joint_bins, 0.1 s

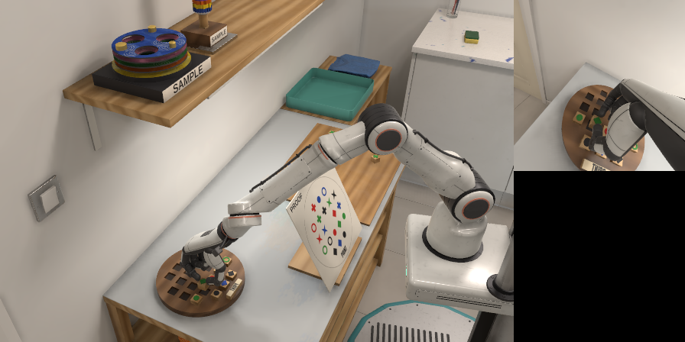R joints -19 42 88 -39 25 61, 760 233 815, -3 19 -98, 96 -28 -8, 9, tips 24 43 154, 25 84 157, 9 62 97, -14 58 86, -30 57 78. Torso joints 485. Base. Camera 368 1173 1971, 18 -78 -60, -98 -22 -2

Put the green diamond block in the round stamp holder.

128 129 129 125 124 134 11 128 128 128 128 128 128 128 128 128 128 128 128 128 128 128 128 128 128 128
